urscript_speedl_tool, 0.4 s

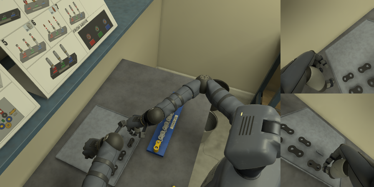R -27 982 624, 0 100 -1, -90 0 43, 0, tips 15 40 124, 17 52 125, 6 44 69, -10 41 62, -22 40 55. L -177 894 466, 0 100 0, 91 0 -42, 19, tips 15 -23 124, 16 -70 125, 6 -43 74, -10 -40 66, -22 -39 60. Base. Camera 1056, 1 74 68, 100 -1 0

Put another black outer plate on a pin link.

speedl(in_tool([0.000, 0.001, 0.011, 0.00, 0.00, 0.00]), a=5) # right
rq_move(255) # right
set_thumb([0.000, 0.000, 0.000]) # right
set_index([0.000, 0.000, 0.000]) # right
set_middle([0.000, 0.000, -0.002]) # right
set_ring([0.000, 0.000, 0.000]) # right
set_little([0.000, 0.000, 0.000]) # right
speedl(in_tool([0.000, 0.000, 0.000, 0.00, 0.00, 0.00]), a=5) # left
rq_move(206) # left
set_thumb([0.000, 0.000, 0.000]) # left
set_index([0.000, 0.000, 0.000]) # left
set_middle([0.000, 0.000, 0.000]) # left
set_ring([0.000, 0.000, 0.000]) # left
set_little([0.000, 0.000, 0.000]) # left
set_base([0.000, 0.000, 0.000])
